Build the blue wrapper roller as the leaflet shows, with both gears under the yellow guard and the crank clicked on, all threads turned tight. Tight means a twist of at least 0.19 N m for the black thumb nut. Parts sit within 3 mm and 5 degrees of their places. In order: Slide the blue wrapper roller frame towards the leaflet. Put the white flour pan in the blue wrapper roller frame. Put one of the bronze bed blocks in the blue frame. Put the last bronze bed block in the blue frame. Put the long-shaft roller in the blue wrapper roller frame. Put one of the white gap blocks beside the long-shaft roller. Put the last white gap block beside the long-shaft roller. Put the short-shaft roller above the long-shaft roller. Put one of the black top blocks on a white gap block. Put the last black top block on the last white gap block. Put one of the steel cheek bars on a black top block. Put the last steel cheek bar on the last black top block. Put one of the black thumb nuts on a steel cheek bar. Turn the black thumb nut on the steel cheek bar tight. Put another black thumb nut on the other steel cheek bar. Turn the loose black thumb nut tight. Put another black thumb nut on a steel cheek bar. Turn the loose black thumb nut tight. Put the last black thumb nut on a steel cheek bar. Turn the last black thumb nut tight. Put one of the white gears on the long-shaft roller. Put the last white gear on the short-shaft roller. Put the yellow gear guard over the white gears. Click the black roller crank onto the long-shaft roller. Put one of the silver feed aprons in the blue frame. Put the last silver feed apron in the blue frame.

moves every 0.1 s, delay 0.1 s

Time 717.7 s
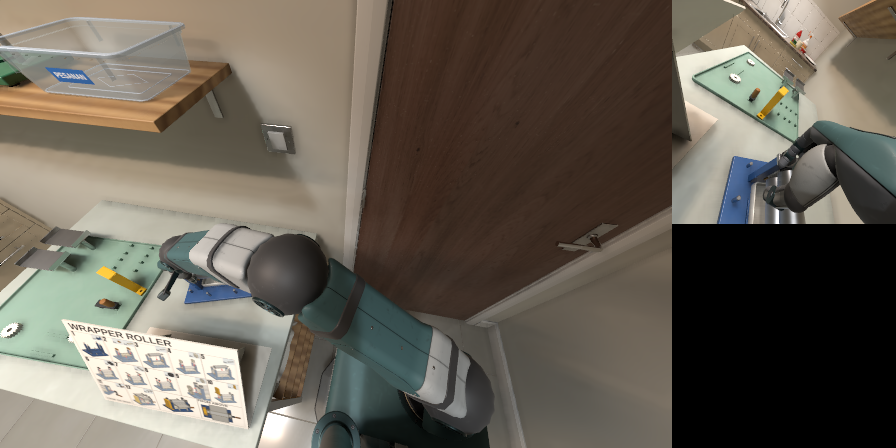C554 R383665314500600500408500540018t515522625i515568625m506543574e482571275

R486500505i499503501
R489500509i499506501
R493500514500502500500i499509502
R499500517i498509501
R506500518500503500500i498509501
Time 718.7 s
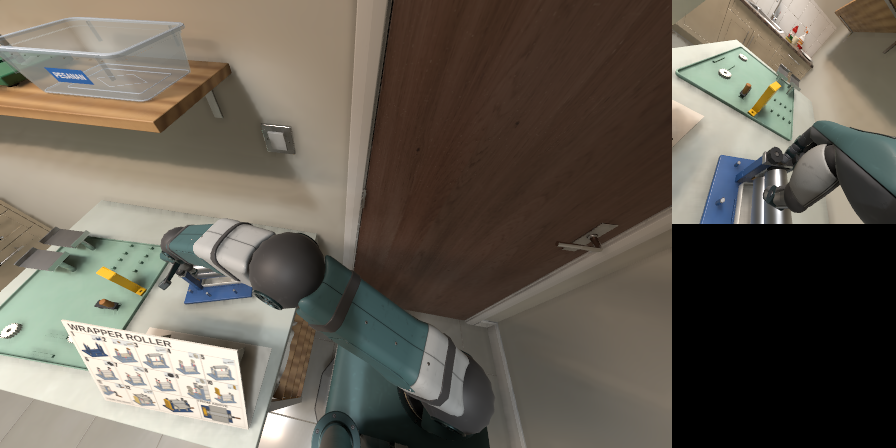C554 R383665321500600500410500543023t515522625i514577626m506543574e481574278

R507500488500499500500i501494499
R501500485500498500500
R495500485500498500500i501496500
R490500487500497500500
R486501493i501501500
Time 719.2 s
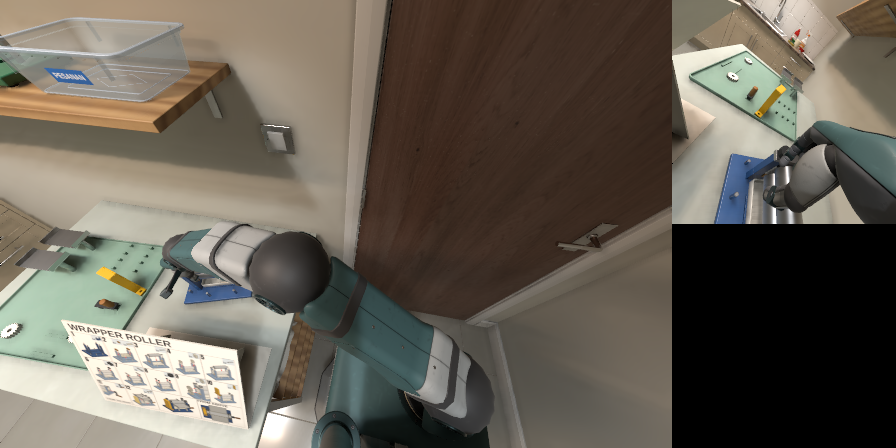C554 R384665315499600500409499541019t515522625i515569625m506543574e483570276

R485501499
R486500504i500504501
R487500509i499506502
R492500514500501500500i499508502
R499500517500502500500i498508501
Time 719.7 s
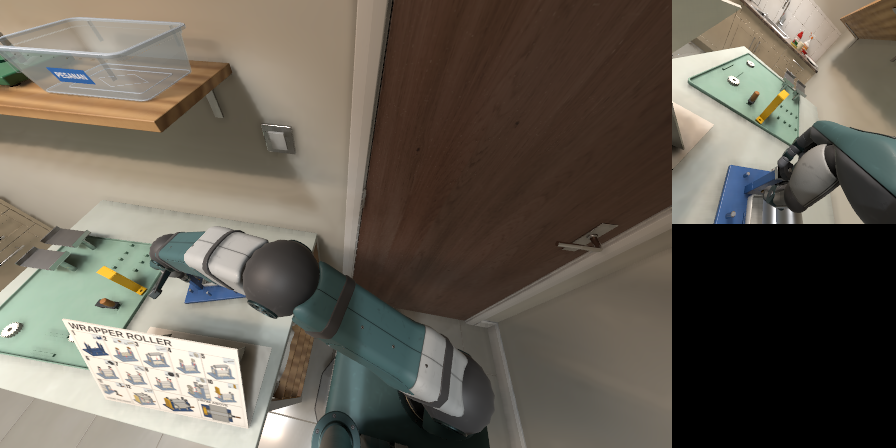C554 R377665316500600500408500539018t515522625i516567625m506543574e479575276

R506500517500503500500i498506500
R511500514500503500500
R514500507
R515499501500501500500i499498500
R515499496i500497500
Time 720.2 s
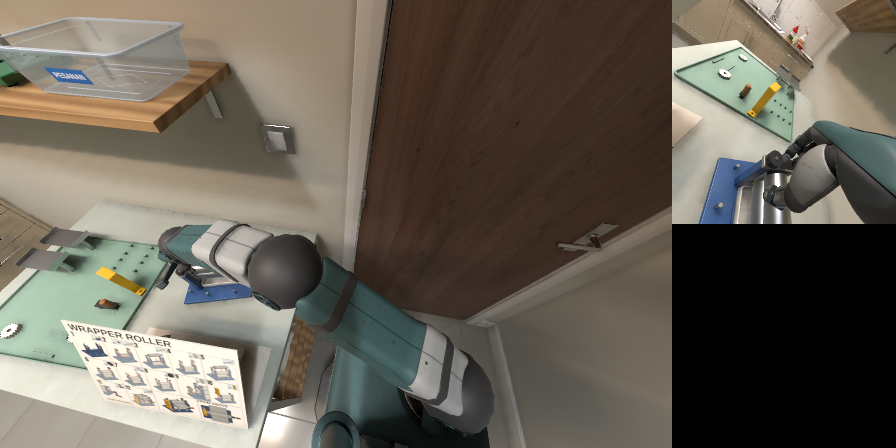C554 R381665322500600500410500543022t515522625i515576626m506543574e480575278

R512500492i500496500
R507500487500499500500i501494499
R501500485500498500500i501495499
R495500485500497500500
R490500488i501498500
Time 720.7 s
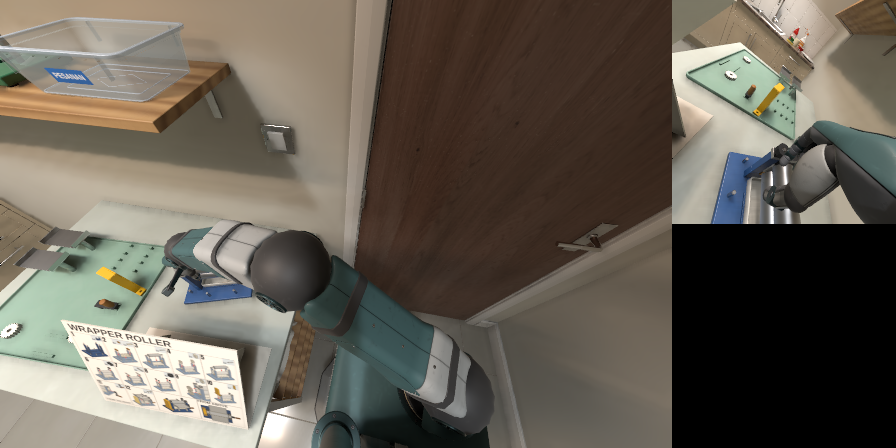C554 R385665317500600500409500542020t515522625i515570625m506543574e483570276

R486500493500498500500
R485500499i500502501
R486500504
R488500508i499506501
R493500508i498508501
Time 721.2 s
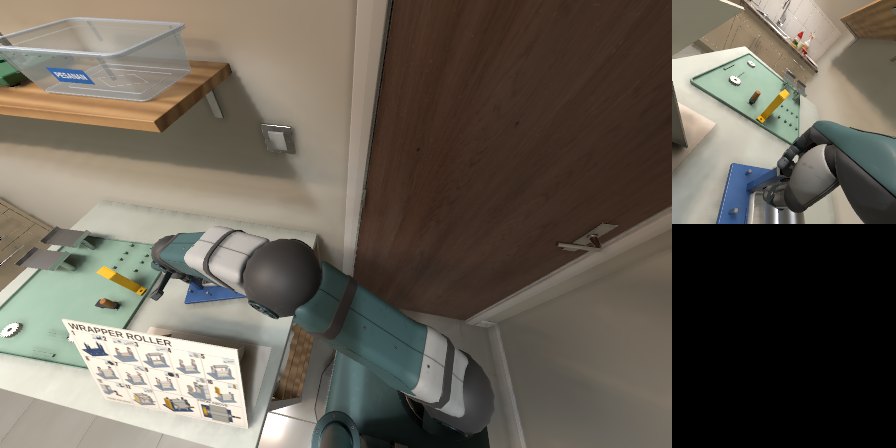C554 R378665315500600500408500539017t515522625i516565625m506543574e480574276

R498500505i498508501
Ri498507501
hold
hold
R497500509500501500500
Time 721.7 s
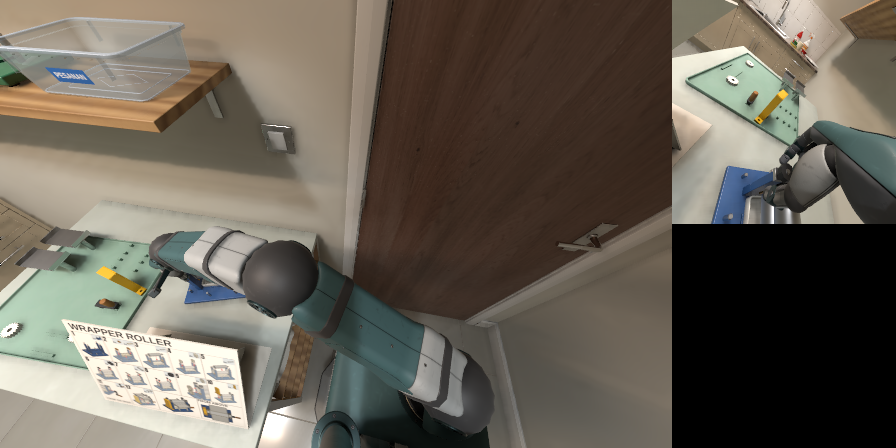C554 R377665316500600500408500539021t515522625i515574626m506543574e479576276

R494500515i499500500
R496501512503497500500
R499500504507492500500i500497499
R501499499510488500500i501497499
R501500498511486499500
